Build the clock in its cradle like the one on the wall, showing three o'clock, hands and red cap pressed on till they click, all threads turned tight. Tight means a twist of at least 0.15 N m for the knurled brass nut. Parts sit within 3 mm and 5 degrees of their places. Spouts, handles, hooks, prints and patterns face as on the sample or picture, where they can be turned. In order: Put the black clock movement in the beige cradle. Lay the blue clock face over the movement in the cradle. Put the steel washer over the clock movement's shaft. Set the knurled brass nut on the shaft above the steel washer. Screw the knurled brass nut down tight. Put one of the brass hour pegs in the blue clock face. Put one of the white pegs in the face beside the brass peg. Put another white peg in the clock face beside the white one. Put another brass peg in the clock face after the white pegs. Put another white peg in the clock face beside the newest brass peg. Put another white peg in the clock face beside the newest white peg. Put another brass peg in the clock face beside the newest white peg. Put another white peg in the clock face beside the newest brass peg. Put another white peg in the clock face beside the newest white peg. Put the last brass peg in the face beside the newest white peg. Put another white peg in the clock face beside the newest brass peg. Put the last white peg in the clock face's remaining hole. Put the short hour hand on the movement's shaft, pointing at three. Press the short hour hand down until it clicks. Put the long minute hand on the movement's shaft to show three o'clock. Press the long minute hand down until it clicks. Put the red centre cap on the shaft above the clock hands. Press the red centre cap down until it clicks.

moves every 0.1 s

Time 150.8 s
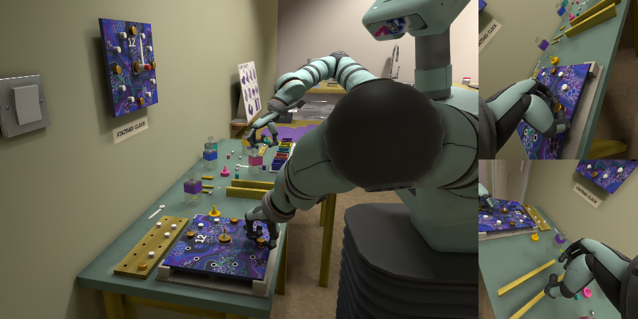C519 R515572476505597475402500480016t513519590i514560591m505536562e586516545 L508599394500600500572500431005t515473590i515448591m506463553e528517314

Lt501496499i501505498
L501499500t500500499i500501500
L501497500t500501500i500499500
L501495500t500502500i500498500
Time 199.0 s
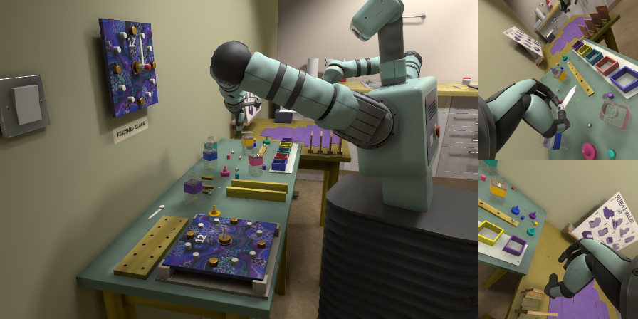C519 R577570609500600500419500558016t513519590i514560591m505536562e669518585 L498571523500600500495500400004t515473590i516451592m506463554e495507429

L500496498500499500500m500499498
hold
hold
L501499498
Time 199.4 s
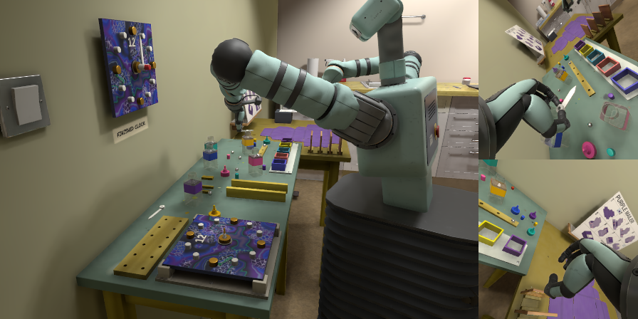C519 R577570609500600500419500558016t513519590i514560591m505536562e669518585 L498570523500600500496500400004t515473590i516451592m506462553e495507429

hold
B499502503
B497508513
B494517528
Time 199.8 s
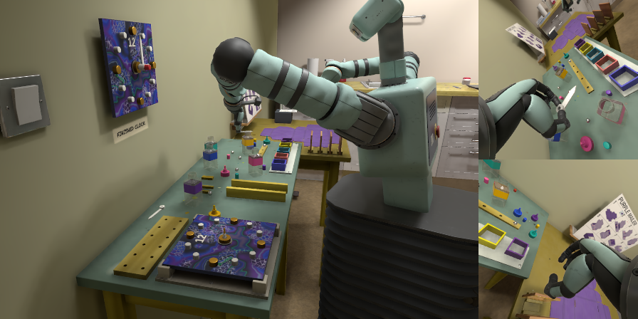C519 R572571606500600499417500556016t513519590i514560591m505536562e667518584 L496571518499600500498500400004t515473590i516451592m506462553e495507425

B491526542
B488533553
B486537562
B484541568
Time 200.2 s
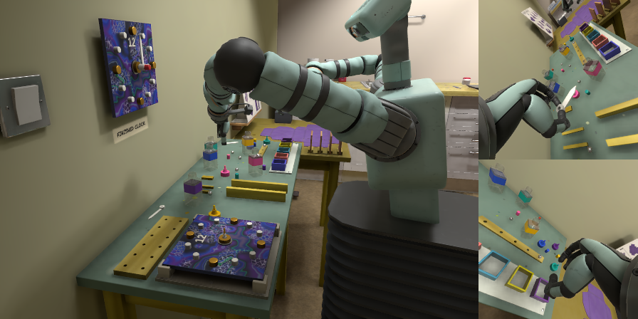C519 R544570579500600500409500541016t513519590i514560591m505536562e644518577 L484571479500600500516500401004t515473590i516451592m506462553e499507392

B483543571
B483543571
B484540567
B485536561
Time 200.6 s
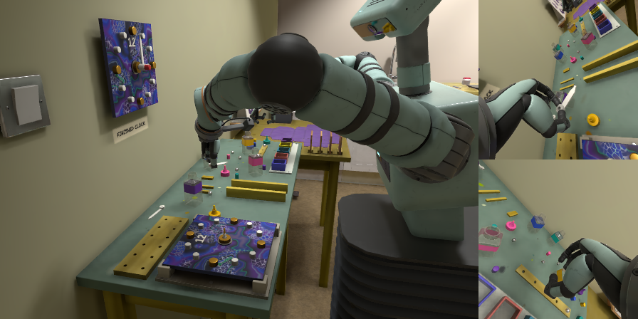C519 R517570542500600500402500521016t513519590i514560591m505536562e615518560 L479571432500600501536501407004t515473590i516451592m506462553e513507350

B488531552
B491524539
B495515525
B498507511
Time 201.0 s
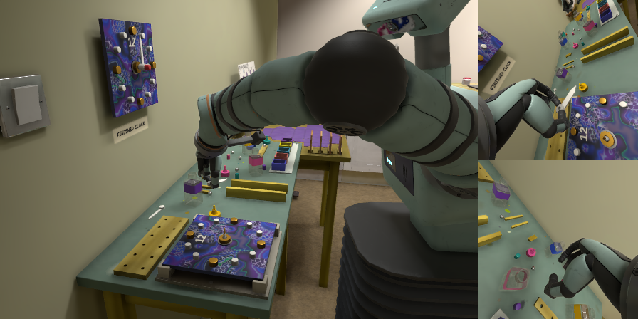C519 R507570521500600501401500511016t513519590i514560591m505536562e600518548 L481570408500600501546501411004t515473590i516451592m506462553e525507327

hold
hold
hold
hold
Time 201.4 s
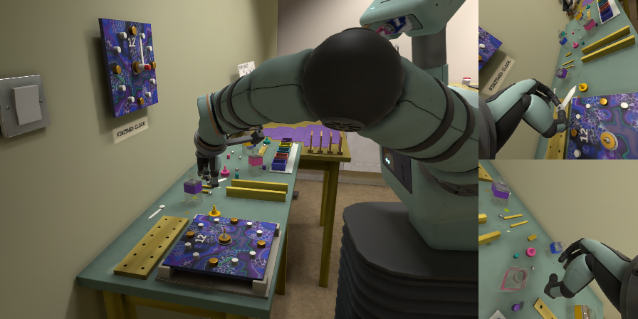C519 R507570523500600500401500511016t513519590i514560591m505536562e599518548 L481571409500600500546500411004t515473590i516451592m506462553e525507326

hold
hold
hold
hold
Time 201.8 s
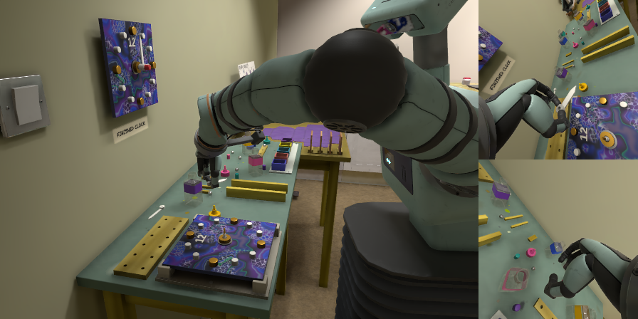C519 R507570522500600500401500511016t513519590i514560591m505536562e599518548 L481571409500600500546500411004t515473590i516451592m506462553e525507326

L503503497500496500500
L506510492500491500500
L510519487500483500500
L514527482499476500500
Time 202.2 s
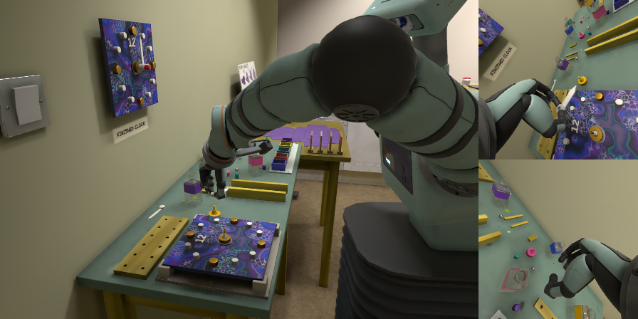C519 R507570522500600500401500511016t513519590i514560591m505536562e599518548 L484578405500600500562500422004t515473590i516451592m506462553e527504325

L517530480499473500500
L515529482500474500500
L509523489501483500500
L504515495501492500500
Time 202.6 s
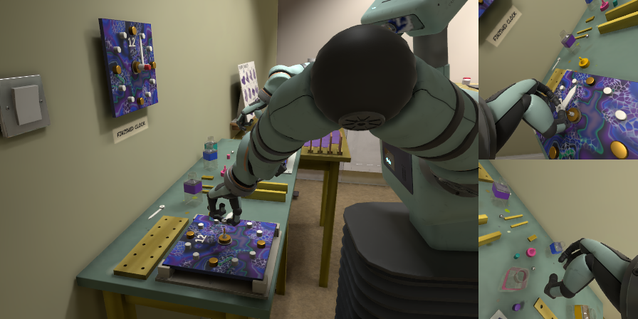C519 R507570522500600500401500511016t513519590i514560591m505536562e599518548 L489589399500600500583500444004t515473590i516451592m506462553e527506324

L501507498
hold
hold
hold
hold
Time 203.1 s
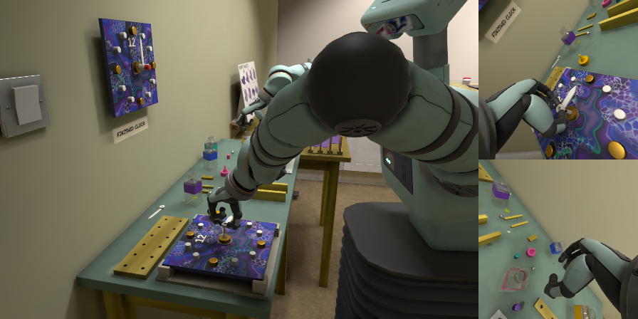C519 R507570522500600500401500511016t513519590i514560591m505536562e599518548 L489591399500600500583500445004t515473590i516451592m506462553e526507324

L500500500500499500500
L499501500
L500504500500499500500
L501507500
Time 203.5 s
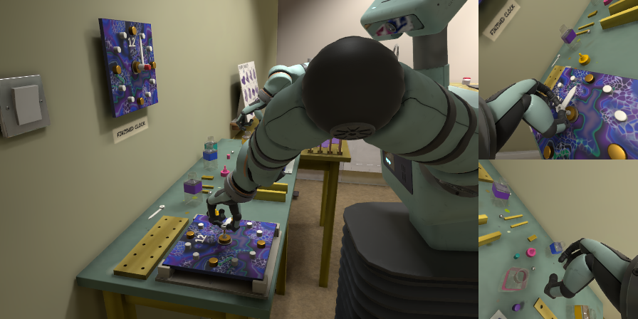C519 R507570522500600500401500511016t513519590i514560591m505536562e599518548 L488592399500600500584500446004t515473590i516451592m506462553e525508325

L501507499
L501506499t501494498i501507496
L501505499
L501505499
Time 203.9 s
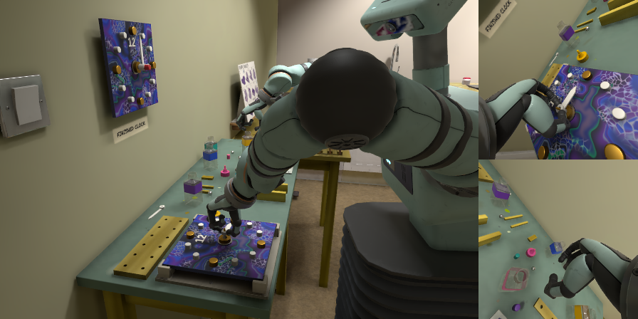C519 R507570522500600500401500511016t513519590i514560591m505536562e599518548 L488596399500600500584500446004t515474590i516451592m506462553e524511325

hold
hold
hold
Lt500497499i500503498
Lt500501500i500501500
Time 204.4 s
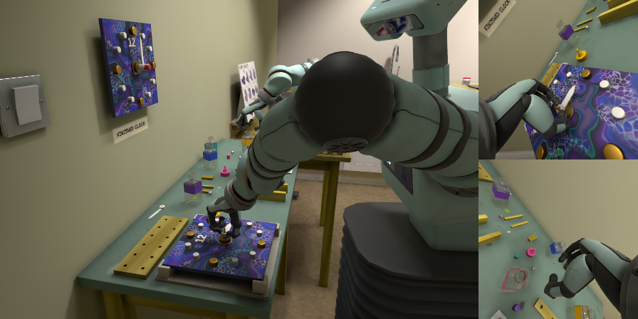C519 R507570522500600500401500511016t513519590i514560591m505536562e599518548 L488596399500600500584500446004t515474590i515451592m506462553e523512325

Li500499500
Lt500502500i500498500
Lt500502500i500497500
Lt500502500
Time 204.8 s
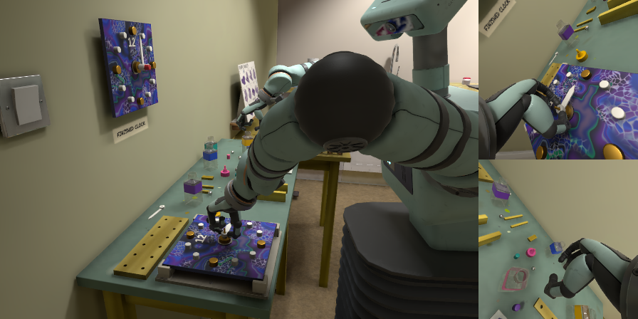C519 R507570522500600500401500511016t513519590i514560591m505536562e599518548 L488596399500600500584500446007t515476591i515449592m506462553e523512325

Li500497500m500500501
Lt500499500m500501505
hold
L501498499m500500505
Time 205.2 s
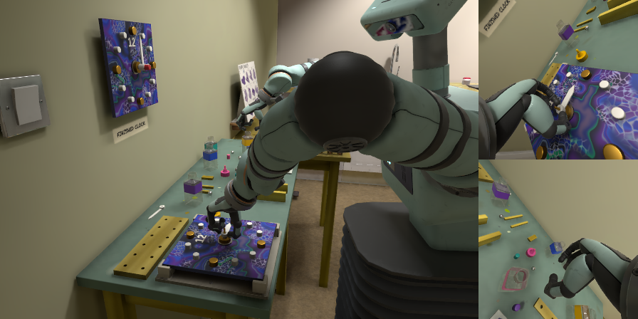C519 R507570522500600500401500511016t513519590i514560591m505536562e599518548 L488596399500600500584500446009t515476591i515446592m506463557e523512325

L501496499m500500505
L503493498500500501500t500499500m500500505
L503493498
hold
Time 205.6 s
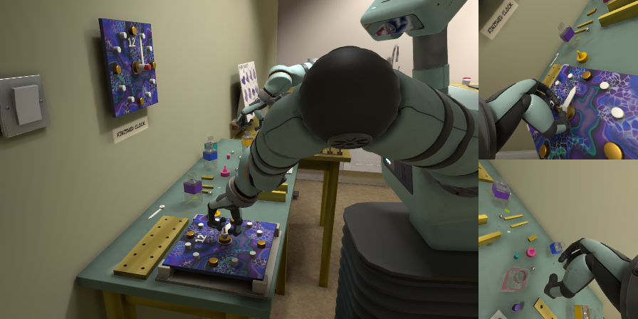C519 R507570522500600500401500511016t513519590i514560591m505536562e599518548 L489594399500600500584500446008t515475591i515446592m506463562e524510325

hold
hold
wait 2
L504498507500479500500i499500500e491496520
L506498514500462500500e484492541
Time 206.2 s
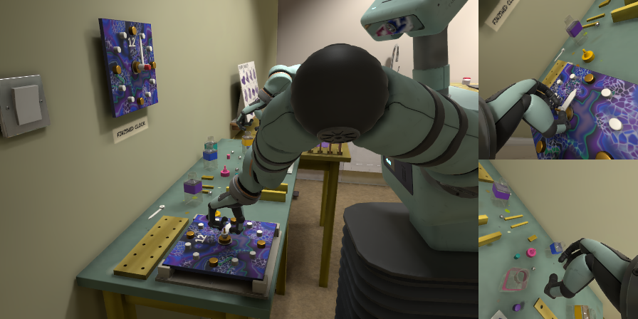C519 R507570522500600500401500511016t513519590i514560591m505536562e599518548 L490594400500600500594500465008t515475591i515446592m506463562e523510328

L505501518500472501500
L504504516
L503506509
L502506502500501500500
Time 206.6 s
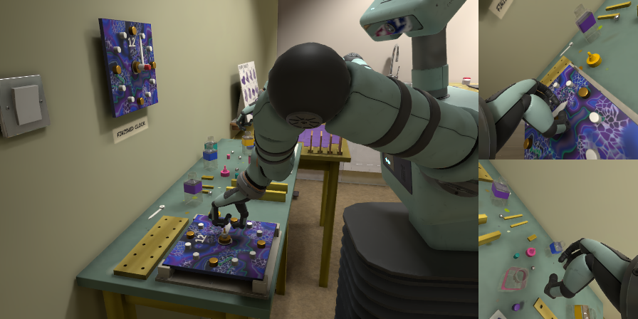C519 R507570523500600500401500511016t513519590i514560591m505536562e599518548 L491597406500600500598500481007t515475591i515446592m506463562e518509340

L503504498500507500500
L504500498501513500500
L504498498501510500500
hold
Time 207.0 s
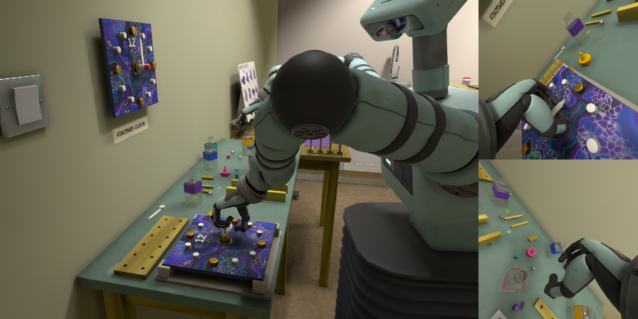C519 R507570522500600500401500511016t513519590i514560591m505536562e599518548 L492597406500600500595500468007t515475591i515446592m506463562e518511337

L500498500500498500500
L499496499500495500500
L498491494500495500500
L497488489500495500500
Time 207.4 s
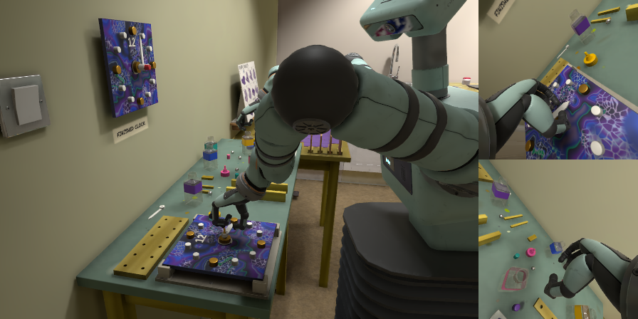C519 R507570523500600500401500511016t513519590i514560591m505536562e599518548 L491595405500600500597500474007t515475591i515446592m506463562e519510337

L496491484500496500500
L497497482
L498499488
hold
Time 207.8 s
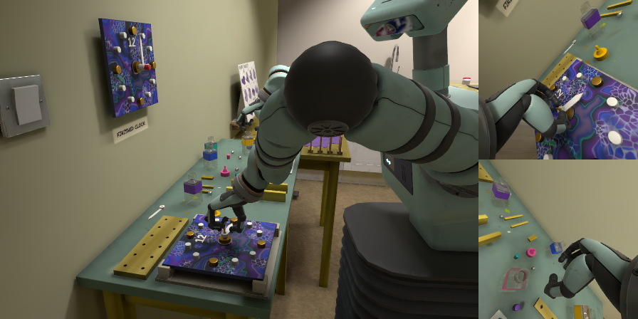C519 R507570522500600500401500511016t513519590i514560591m505536562e599518548 L489594399500600500597500476007t515475591i515446592m506463562e521509331

hold
hold
L501499498t500498500i501503500
L501500496t500496500i501505500
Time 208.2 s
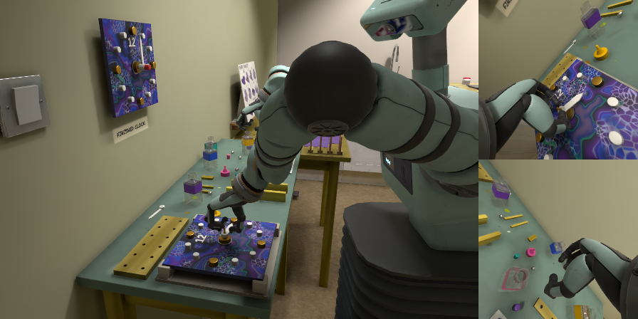C519 R507570523500600500401500511016t513519590i514560591m505536562e599518548 L489594399500600500597500477006t515474591i515448592m506463562e522509331

hold
L501500499i500503500
L501502500t500497500
L501503500t500500499i500502499
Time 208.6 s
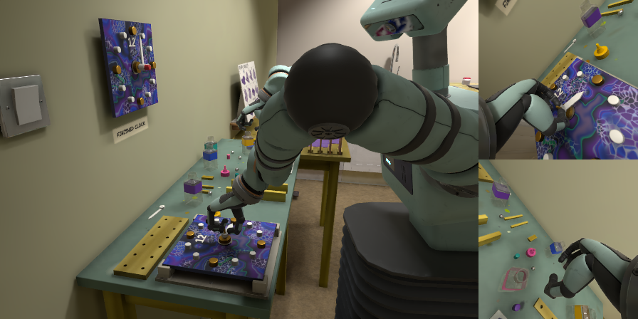C519 R507570522500600500401500511016t513519590i514560591m505536562e599518548 L489595399500600500597500476000t515470590i515451591m506463562e521510331

L501503499t500497498i501505498m500500498
Lt500495497i501507497m500500497
hold
Lt501495498i501506498m500500497
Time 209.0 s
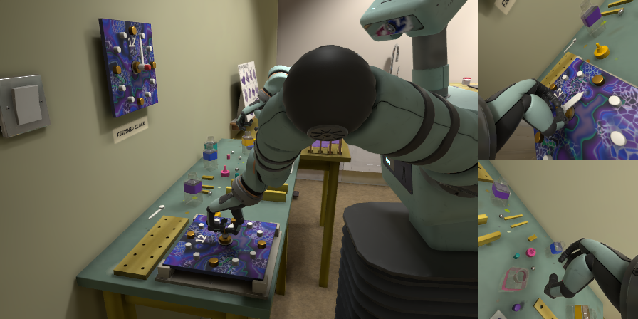C519 R507570522500600500401500511016t513519590i514560591m505536562e599518548 L489595399500600500597500476000t515468588i516455589m506463559e521510331

Lm500500497
hold
Li501505499m500500497
Lt500498500i500504500
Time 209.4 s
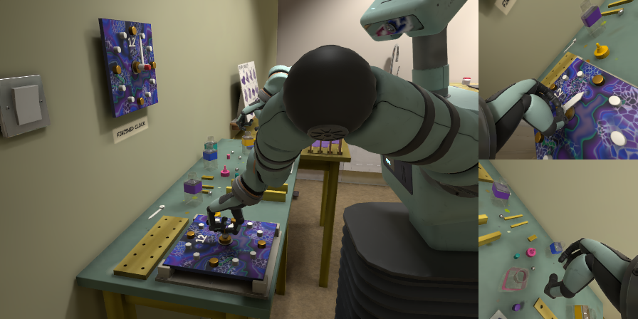C519 R507570522500600500401500511016t513519590i514560591m505536562e599518548 L489595399500600500597500476000t515468589i516455590m506463556e521510331

Lt500499500i500502500
L502499499i500501500m500500501
L502498499t500500499i500499500
L502497499t500501499i500499499
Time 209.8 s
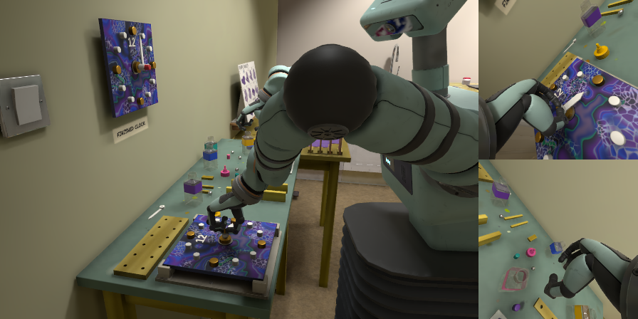C519 R507570522500600500401500511016t513519590i514560591m505536562e599518548 L489595399500600500597500477000t515468589i516454590m506463556e521510331

L502496499500501500500t500502499i500498499
L501495499500505501500t500503500i500497499
L501496499500507501500t500504501i500496500
L501498499500505500500i499496501m500500501
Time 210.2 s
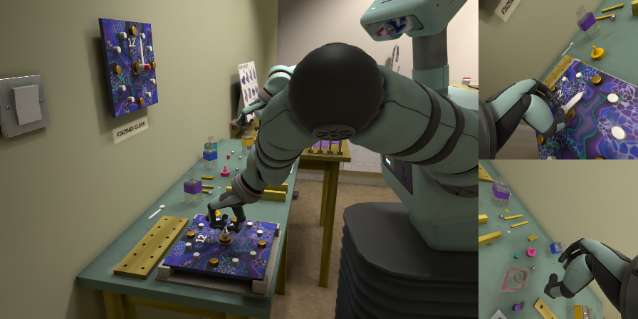C519 R507570522500600500401500511016t513519590i514560591m505536562e599518548 L489594399499600500595500470002t515471589i516450590m506463557e522510329

L500501499t500503501i499496501m500500503e500498500
Li499497501m500500504
Lt500502501m500500504
Li500499501
Li500499501m500500502
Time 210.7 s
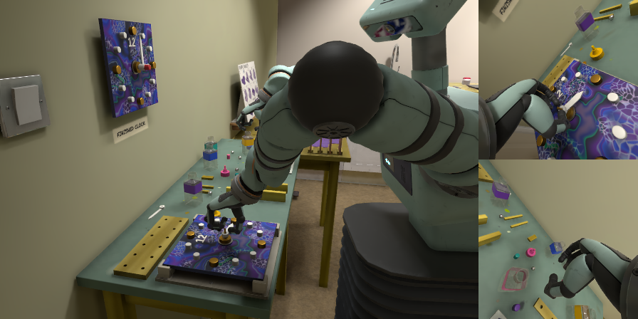C519 R507570522500600500401500511016t513519590i514560591m505536562e599518548 L489594399500600500595500469007t515474590i515447591m506463561e522509329

hold
hold
L501499499
hold
hold
L501499499
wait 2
L504499507
L507499514
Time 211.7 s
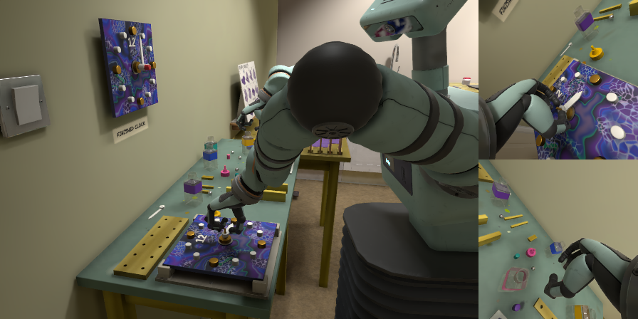C519 R507570522500600500401500511016t513519590i514560591m505536562e599518548 L490594400500600500595500469007t515475590i515446592m506463562e522509331

L507501516
L506503514
L504506509
L502507503500499500500
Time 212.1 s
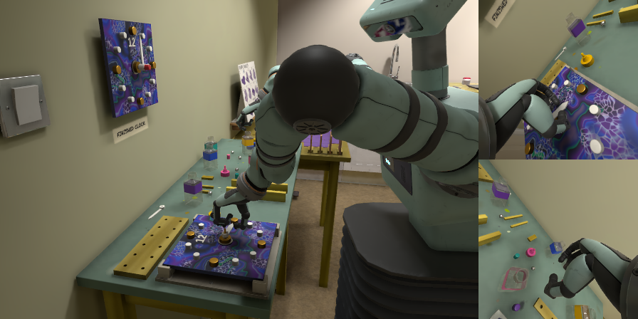C519 R507570523500600500401500511016t513519590i514560591m505536562e599518548 L492596406500600500595500469007t515475590i515446592m506463562e519510337

L499504500500491500500
L497500500500484500500
L498498500500489500500
hold
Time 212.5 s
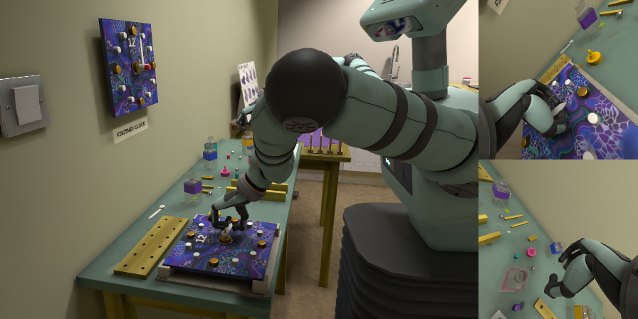C519 R507570523500600500401500511016t513519590i514560591m505536562e599518548 L491598406500600500599500484007t515475590i515446592m506463562e517511341

L501497499500502501500
L502495497501504501500
L501492492501506500500
L500489488500506500500
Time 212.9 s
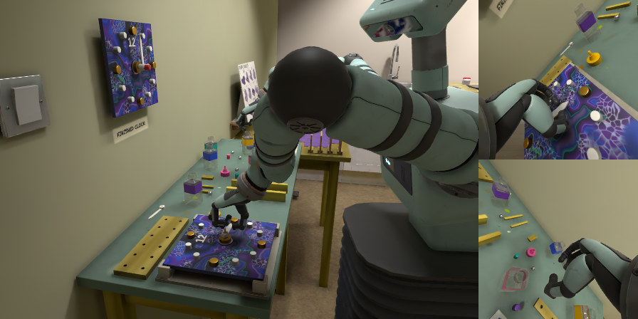C519 R507570522500600500401500511016t513519590i514560591m505536562e599518548 L491596405500600500598500479007t515475590i515446592m506463562e518510338

L498491484
L496496483
L498499488
hold
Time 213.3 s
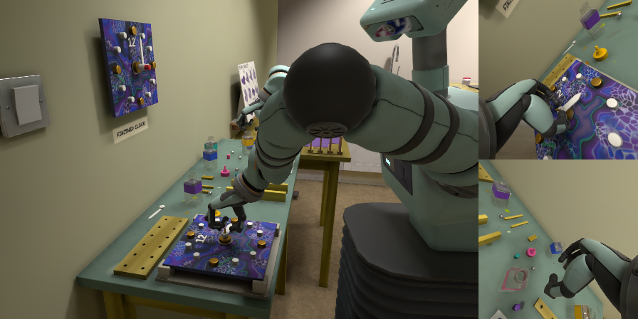C519 R507570522500600500401500511016t513519590i514560591m505536562e599518548 L489594399500600500597500476007t515475590i515446592m506463562e521510331

hold
hold
L500499498t500495500i501505500
L500499497
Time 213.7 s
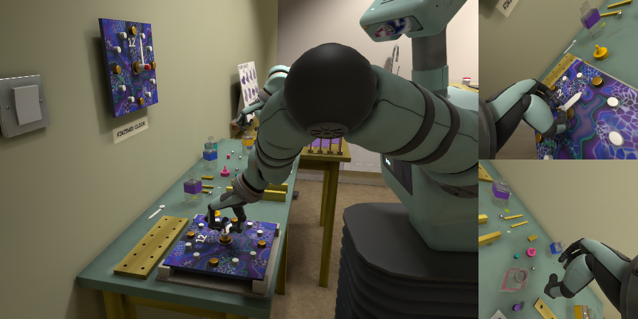C519 R507570523500600500401500511016t513519590i514560591m505536562e599518548 L489594399500600500597500476006t515474590i515447592m506463562e521510331

L500500498i500505500
L501501499t500499499i500501499
L501502499t500501500i500501500
L501503499t500502500i500501500
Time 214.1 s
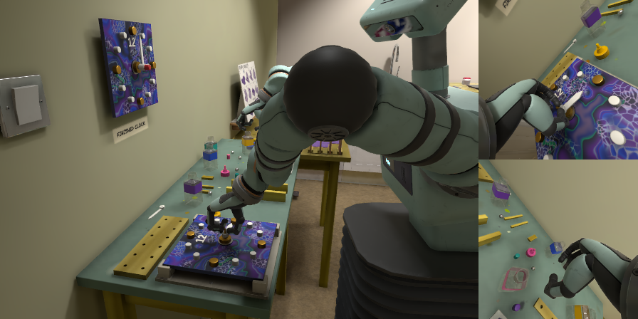C519 R507570522500600500401500511016t513519590i514560591m505536562e599518548 L489595399499600500597501476000t515470590i516451590m506463562e521510331

Lt500499499i500504499m500500499
L502502499500500499500t501495498i501506498m500500497
Li501507498
Lt501495498m500500497
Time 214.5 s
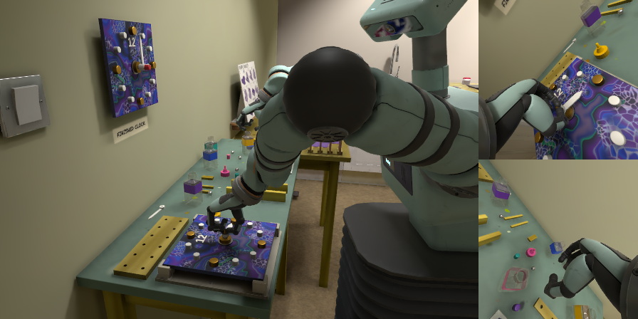C519 R507570522500600500401500511016t513519590i514560591m505536562e599518548 L489595399500600500597500476000t515468588i516455589m506463560e521511331

Lt500496499i501505499m500500497
hold
Lm500500497
Lt500497499i500504499
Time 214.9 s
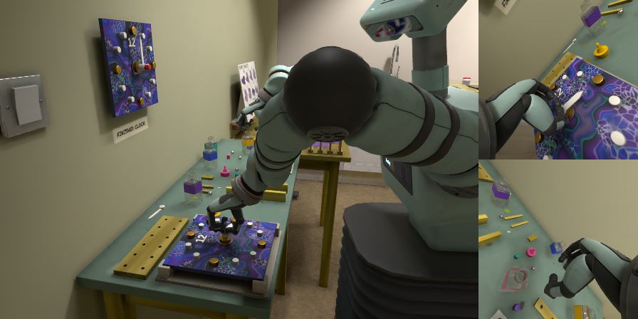C519 R507570522500600500401500511016t513519590i514560591m505536562e599518548 L489595399500600500597500476000t515468589i517455590m506463556e521510331

L502502499t500499500i500502500m500500497
L502505499t499500500
L502508499t500501501i500501501m500499500e496505505
L502509499i500500501m500500502e496504505
Li500501501
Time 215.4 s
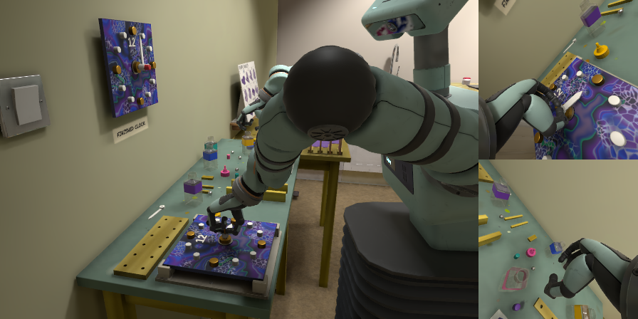C519 R508570522500600500401500511016t513519590i514560591m505536562e599518548 L489596399499600500597501476000t515468588i516455589m506463555e521510331

Lt500500501
hold
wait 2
L502504499t500500501i500501501
L502501499t500500501i500501500
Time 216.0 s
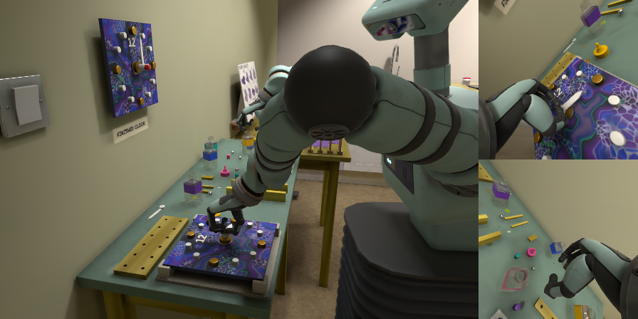C519 R507570522500600500401500511016t513519590i514560591m505536562e599518548 L489596399500600500597500476000t515468588i516455589m506463556e521510331

L502497499t500501500i500499500
L501493499t500502500i500498500
L499487503500501500500t500503500i500497500
L495483509500502500500t500503500i500497500
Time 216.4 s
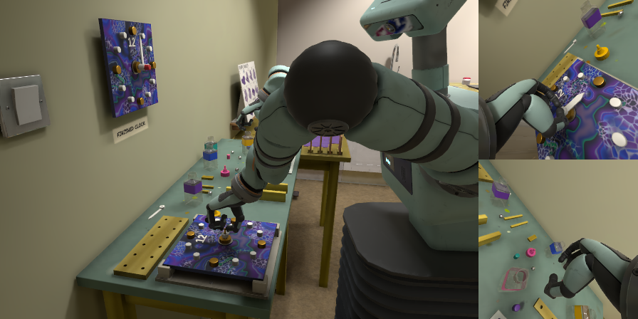C519 R507570522500600500401500511016t513519590i514560591m505536562e599518548 L489593399500600500597500476000t515470588i516453589m506463556e522508331

L486489519500503499500t499509501i498490501m500500502
L478497528500504499500t498515503i497485502m500500504
L475501533500505499500t498518504i497480503m500500505
L475501533500505499500t499518508i498480509
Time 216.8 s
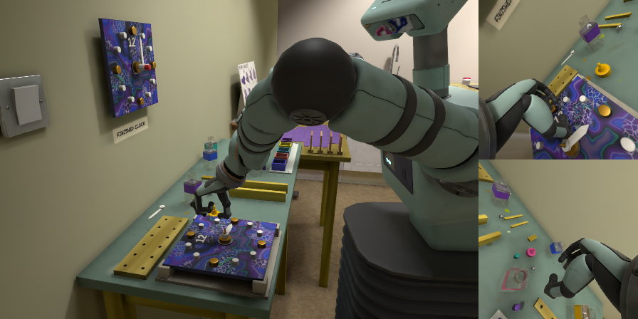C519 R507570523500600500401500511016t513519590i514560591m505536562e599518548 L480591411502600499595498470020t514483591i514439591m506463560e518509341

L477500531500505500500t499517512i499483513
L478500529500505500500m499500501
L479500528500504500500t500507506i500494505e492512530
L479500528500504500500t500503503i500498502e494511530
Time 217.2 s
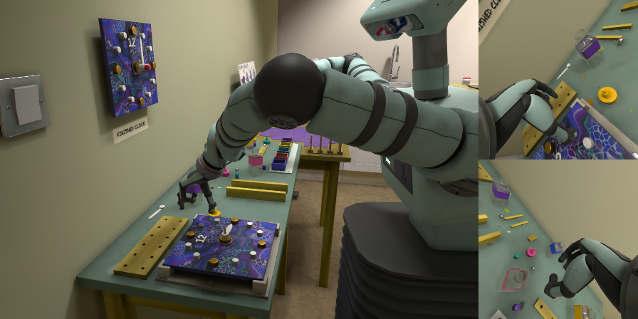C519 R507570522500600500401500511016t513519590i514560591m505536562e599518548 L470592424504600498593496464045t513500602i513421604m505463562e514513354

L479502528500504500500t500502501m500500501
L480504527501504500500
L480505525501504500500
L481506524500504500500
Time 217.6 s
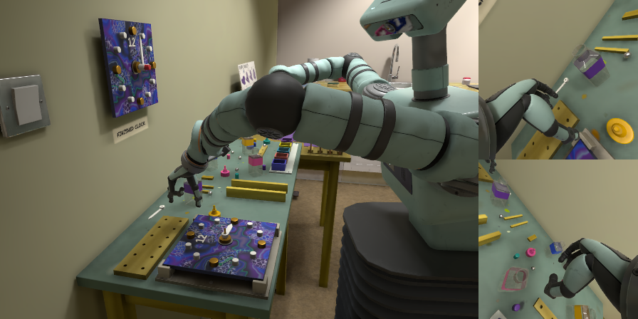C519 R507570523500600500401500511016t513519590i514560591m505536562e599518548 L460593437505600498591495458048t513502604i512419605m505463562e512520366

L482506524500504500500
L484506522500504500500
L488507516500503500500
L492508510
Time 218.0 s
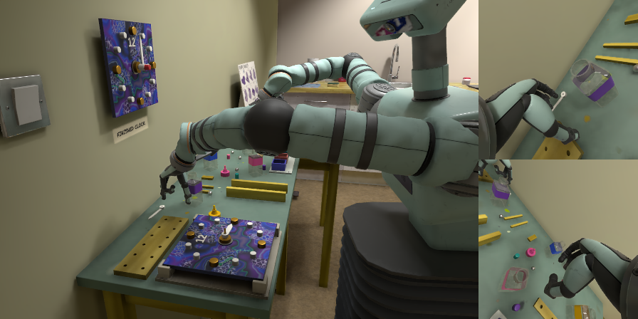C519 R507570523500600500401500511016t513519590i514560591m505536562e599518548 L453597446506600497588493453048t513502603i512420605m505463563e512531377

L495507506
L497506504500501500500
hold
L501500499
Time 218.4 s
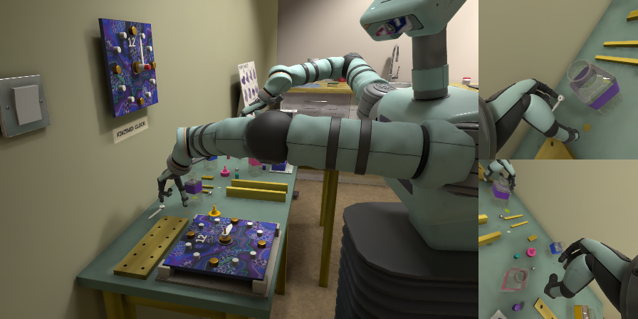C519 R507570522500600500401500511016t513519590i514560591m505536562e599518548 L451600449507600496587492452048t513502603i512420605m505463563e513536381

hold
hold
hold
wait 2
L501497499
